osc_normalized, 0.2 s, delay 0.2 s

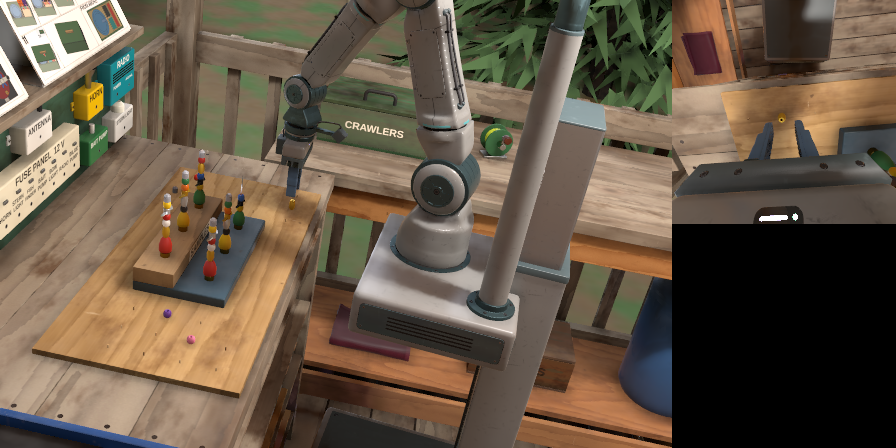R 384 -93 68, 0 1 -100, -9 100 1, 30. Base. Camera -1 1448 865, 16 -86 -48, -96 -25 14

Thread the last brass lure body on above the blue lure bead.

[-0.001, -0.002, -0.006, 0.000, 0.000, 0.000, 0.45, 0.000, 0.000, 0.000]
